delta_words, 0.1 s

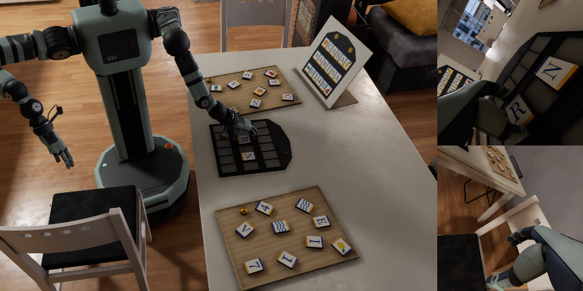R -537 1039 912, 0 100 0, 68 0 -73, 66, tips 13 0 105, 20 79 105, 5 79 105, -8 34 56. L 109 1145 1116, 7 99 9, -99 9 -15, 51, tips 12 -7 105, 20 -71 106, 5 -71 106, -8 -36 47. Base. Camera 1170, 0 73 69, 100 0 0

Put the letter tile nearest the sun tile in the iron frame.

R tipaway 0 open 1t500500500i500501500m500500500r500500500 L left 1 down 2 tipnear 3 tipleft 2 close 15t502486499i499506500m500509499r500501501 B500500500
